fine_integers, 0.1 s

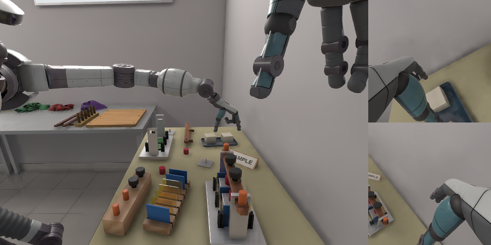R 680 -612 430, 0 0 -100, 100 0 0, 119, tips 21 -14 152, 30 130 154, 6 130 155. L 1033 61 79, 0 0 -100, -96 28 0, 76, tips 21 8 153, 22 -123 155, 9 -54 94. Base. Camera 446 -784 461, 35 88 -32, 93 -37 -2
67963,-61164,42997,-22207,-22216,18,11900,2131,-1357,15191,2994,12958,15361,575,13026,15451,103275,6136,7893,-18779,25164,-48,7588,2118,761,15295,2155,-12317,15462,857,-5416,9372,0,0,0

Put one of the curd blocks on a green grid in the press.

67949,-61151,43015,-22209,-22216,19,11900,2125,-1353,15192,2996,12954,15362,572,13023,15453,103259,6219,7903,-18777,25164,-48,9235,2118,1261,15195,2955,-12917,15362,657,-8517,14472,-10,21,0
